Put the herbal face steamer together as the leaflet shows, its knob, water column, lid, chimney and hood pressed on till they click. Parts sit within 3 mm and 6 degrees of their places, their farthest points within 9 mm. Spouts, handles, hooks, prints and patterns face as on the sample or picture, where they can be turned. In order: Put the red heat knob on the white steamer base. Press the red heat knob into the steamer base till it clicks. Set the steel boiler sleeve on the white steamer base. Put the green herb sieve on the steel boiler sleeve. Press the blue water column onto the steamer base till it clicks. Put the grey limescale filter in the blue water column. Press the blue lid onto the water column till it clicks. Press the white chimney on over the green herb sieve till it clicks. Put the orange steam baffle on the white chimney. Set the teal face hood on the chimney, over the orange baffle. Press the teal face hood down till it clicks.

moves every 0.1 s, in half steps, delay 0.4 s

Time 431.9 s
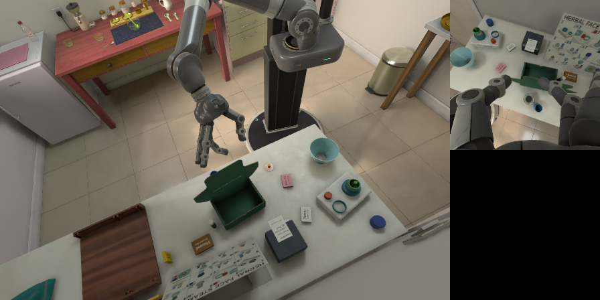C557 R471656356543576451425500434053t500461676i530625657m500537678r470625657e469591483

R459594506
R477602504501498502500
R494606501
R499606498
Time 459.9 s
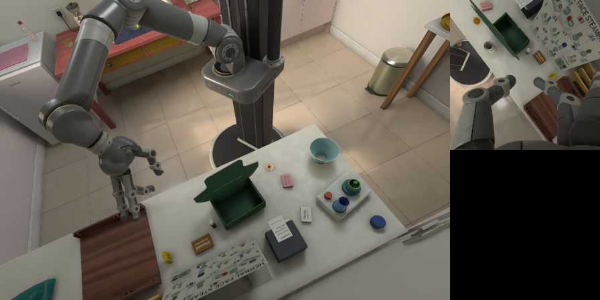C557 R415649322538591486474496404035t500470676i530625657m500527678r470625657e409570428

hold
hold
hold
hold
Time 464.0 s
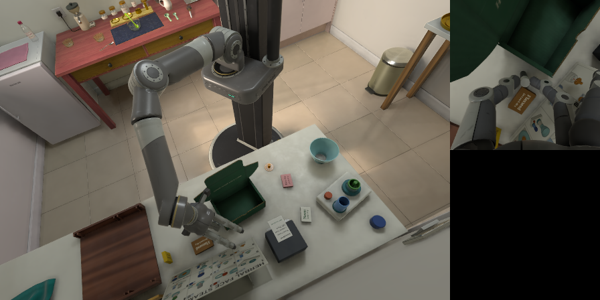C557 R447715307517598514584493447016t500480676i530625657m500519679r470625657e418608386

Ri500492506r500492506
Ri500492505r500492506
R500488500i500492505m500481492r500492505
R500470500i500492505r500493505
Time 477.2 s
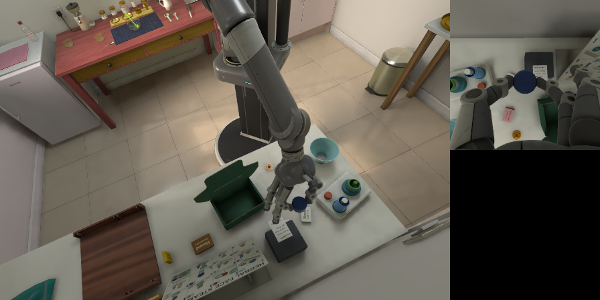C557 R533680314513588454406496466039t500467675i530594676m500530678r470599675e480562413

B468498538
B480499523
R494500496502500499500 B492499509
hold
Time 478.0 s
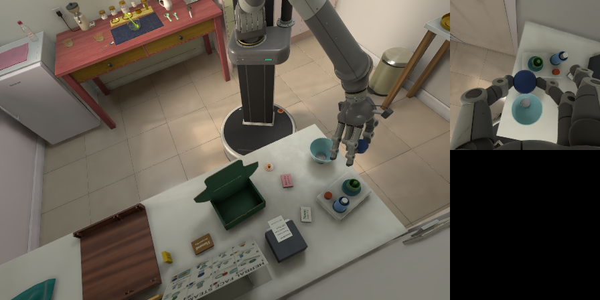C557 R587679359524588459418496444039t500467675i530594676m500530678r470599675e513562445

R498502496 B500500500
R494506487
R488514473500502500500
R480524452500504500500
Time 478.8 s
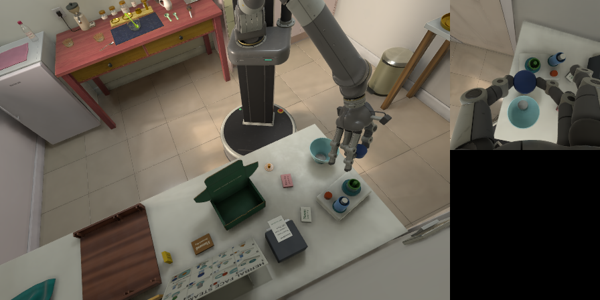C557 R585682352523588459417496445039t500467675i530594676m500530678r470599675e513566441

R467538423499508498500e488560455
R470536428r500497501e491558460
R474530437498506501500e494552468
R480520452e498540477
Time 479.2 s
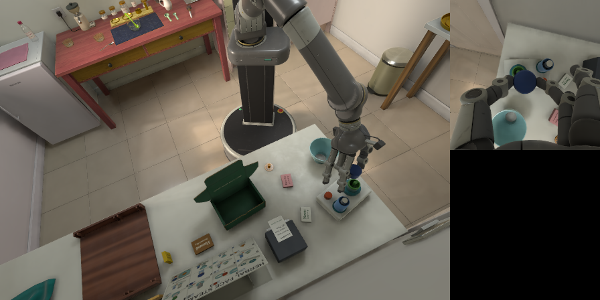C557 R579690338522588458415497448039t500467675i530594676m500530678r470598675e511574433

R488514468
R493506485
Rm500473490
hold
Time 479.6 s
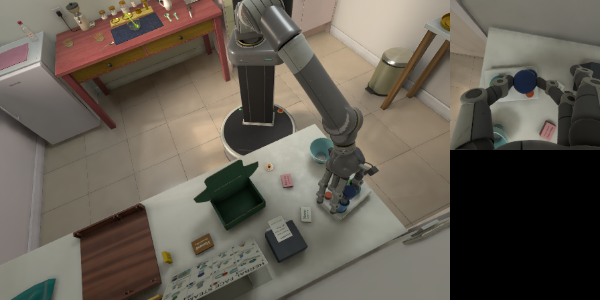C557 R572697323520588458412497452039t500467675i530594676m500530678r470595676e509587424

Rt500518495
R500500500500502500500
R497502499
R497506499
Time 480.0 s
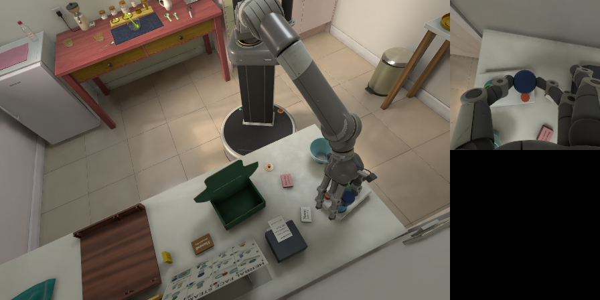C557 R571699320520588457412497452039t500467675i530594676m500530678r470595676e509591422

R497510499
R499510498
R500510500
R501510502
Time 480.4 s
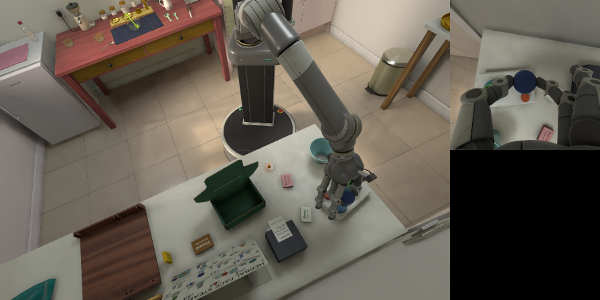C557 R571699320519588457412496453039t500467675i530594676m500530678r470595676e509591422

R501510502
R500510500
R499510498
R500510500
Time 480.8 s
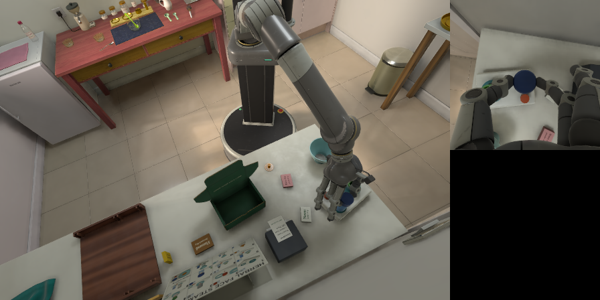C557 R571702319519588457412497453039t500467675i530594676m500530678r470595676e510593421

R498510501
R498510501
R500510500
R501512502
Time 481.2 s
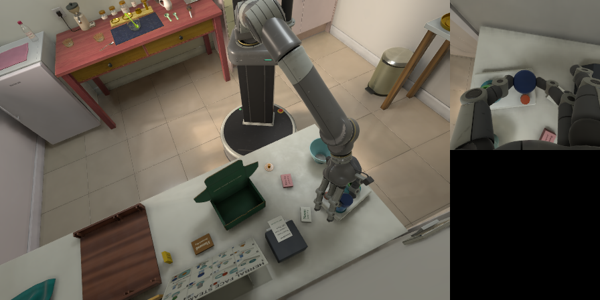C557 R571704319520588457412497453039t500467675i530594676m500530678r470595676e510594421

R501516502
R501520502
R501522502
R501524502t500519495m500472490
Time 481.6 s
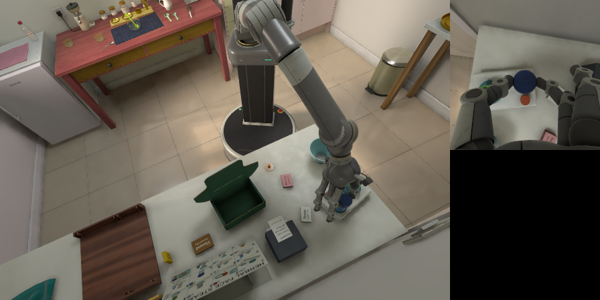C557 R571705319520588456412496453039t500467675i530594676m500530677r470595676e511594420

hold
R500524500t500520494m500471490
Rt500521494m500470490
hold
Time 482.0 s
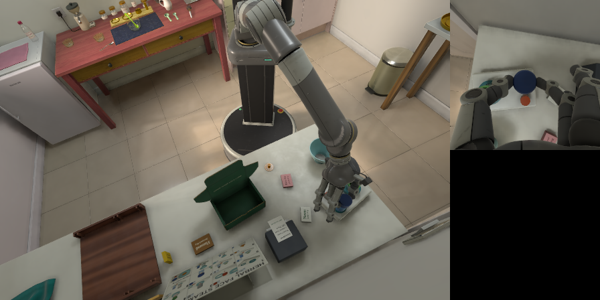C557 R571706319520588456412496453039t500467675i530594676m500530677r470595676e511595420

Rm500470489
R501520502
R501514502t500516496m500477493
R500508500t500505499m500492499
R500504500t500499500m500501500
Rt500498500m500502500
Rt500497500m500503500
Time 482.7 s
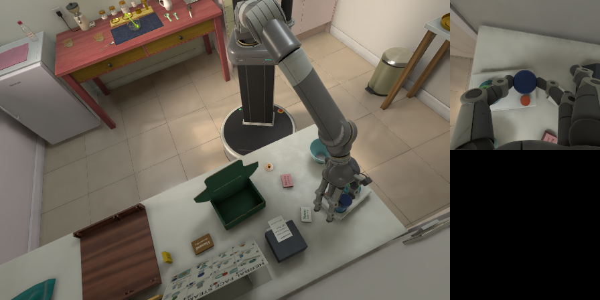C557 R571706319520588456412496453039t500467675i530594676m500530677r470595676e511594420

R500504500t500496500m500503500
hold
R500496500
R501480502i500514492m500502500r500514492
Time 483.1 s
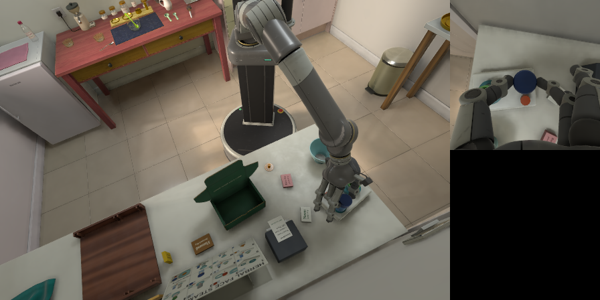C557 R571706319520588457412496453044t500465675i530594676m500532677r470595676e511594420

R499460503t500496500i500520489m500505500r500517491
R485438507499500498500t500489501i500522487m500512501r500517490
R467424510499502498500i500515490r500515490
R446422518497506497500t500492500i500512491r500514490e457436535
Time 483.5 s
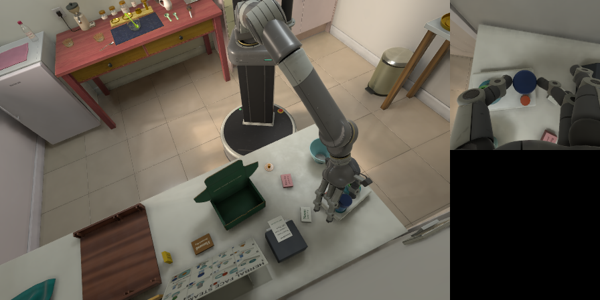C557 R571704319520588457412497453049t500462675i530596675m500535677r470597675e511594421

R436426524497508497500e449432543
R425432529497508497500i500505495r500507495
R421438529497508497500t500499500
R419440530497510497500i500501499
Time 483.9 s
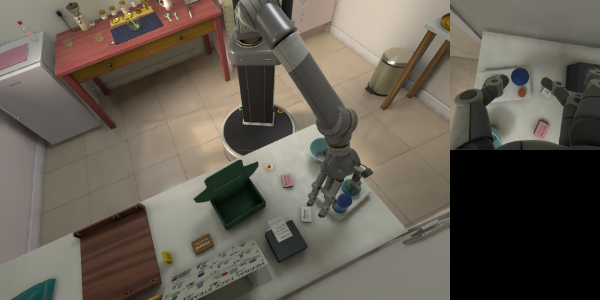C557 R566691321520587455411497454068t500454676i530617663m500545678r470615664e507586425

R419442530495510498500i500505496
R417444531494508496500i500505496r500501499
R416446532496510495500
R411452531497510497500e455462560
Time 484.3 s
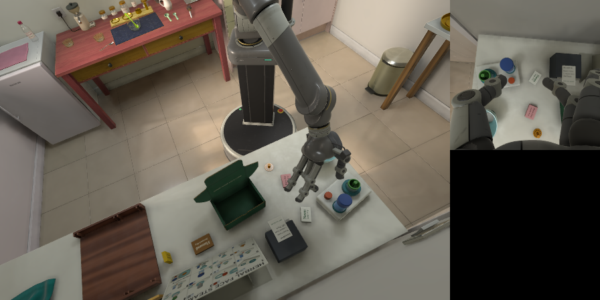C557 R547675328518585450408497462072t500451676i530620661m500546678r470624658e494567439

R414458532495510498500e457468561
R410464534495510498500r500502498e463470563
R406470536494510496500
R404476535494510496500
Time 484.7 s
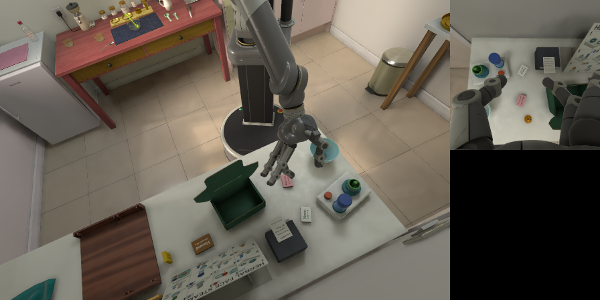C557 R528663335517582445405498469072t500451676i530624658m500546678r470623658e485557453

R404484535495512498500
R404494535495512498500
R405502537492510497500
R402510536492510497500
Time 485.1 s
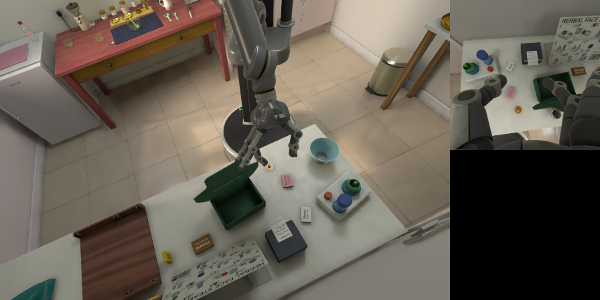C557 R508656343514578440403499476072t500451676i530623658m500546678r470623659e477551467

R402520536493512499500
R410536534495512498500
R420552532495510498500
R434572523495508498500
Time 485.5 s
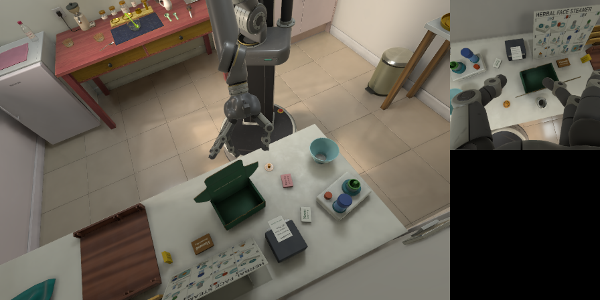C557 R486656351510575434401500485072t500451676i530623658m500546678r470623659e470548477

R453588517496506500500
R474598510e494526439
R489602505
R497604503500502500500
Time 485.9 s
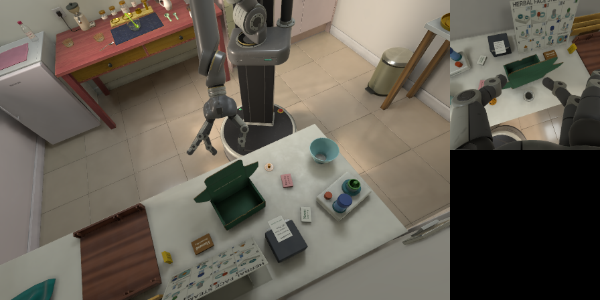C557 R468667357506572430400501492072t500451676i530623658m500546678r470623659e462551479

R499604503
R501600502
R502590499
R500566500
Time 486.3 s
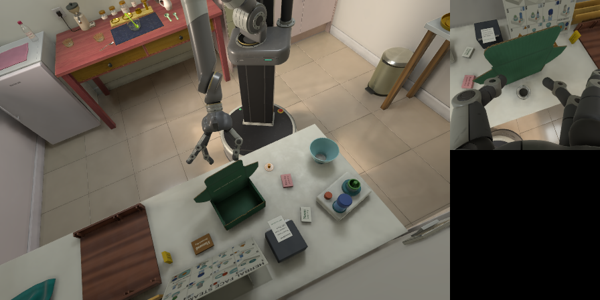C557 R464686359505571430400501493072t500451676i530623658m500546678r470623659e460557468

R501542502
R501520502
hold
hold
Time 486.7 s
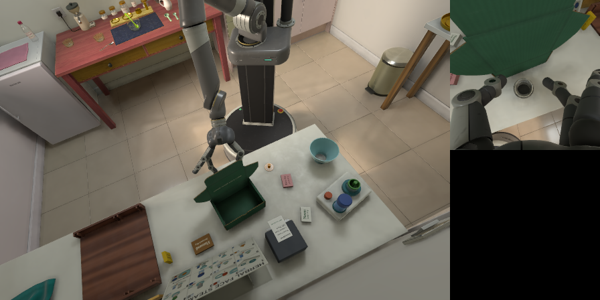C557 R464707359505571430400501494072t500451676i530623658m500546678r470623659e456569453

hold
hold
R500500500
R501508502
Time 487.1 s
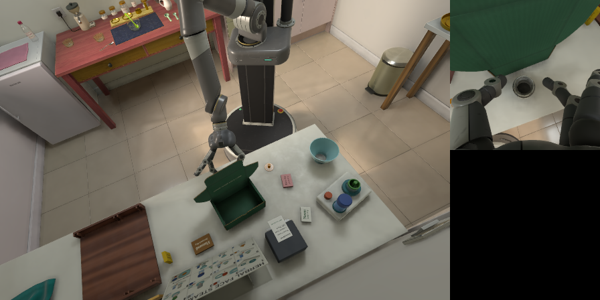C557 R464711359505571429400501494072t500451676i530623658m500546678r470623659e454573450

R501520506501500502500
R501532506e505518478
R502540504
R501540502t500508500m500491500r500502498
R498530501t500512500m500488500
R500516500t500512500m500488500
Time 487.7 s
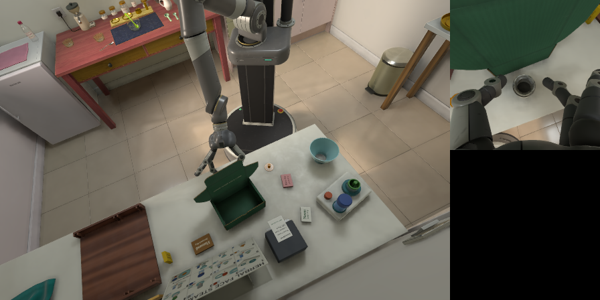C557 R464714360504571430400500494072t500451676i530623658m500546678r470623659e455575447

Rt500503500m500499500
R500502500t500507499i500499500m500489498r500501499
Rt500516496i500497503m500475493r500498501
Rt500525492i500494505m500462486r500495504
